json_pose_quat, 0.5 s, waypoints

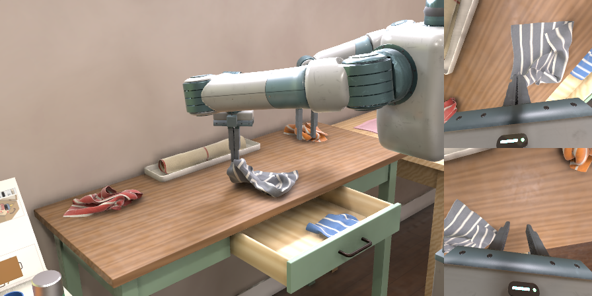R 658 -230 977, 0 0 -100, -35 -94 -1, 46. L 677 106 977, -1 0 -100, -77 -64 0, 2. Base. Camera -589 1182 1622, 73 -59 -34, -64 -77 -4
{"right": {"position": [0.658, -0.230, 0.977], "rotation": [0.002, -0.984, 0.179, -0.001], "gripper": 0.046}, "left": {"position": [0.677, 0.106, 0.977], "rotation": [0.001, 0.906, -0.423, -0.003], "gripper": 0.002}, "base": [0.000, 0.000, 0.000]}

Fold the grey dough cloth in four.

{"left": {"position": [0.679, 0.142, 0.976], "rotation": [0.001, 0.793, -0.609, -0.003], "gripper": 0.003}}
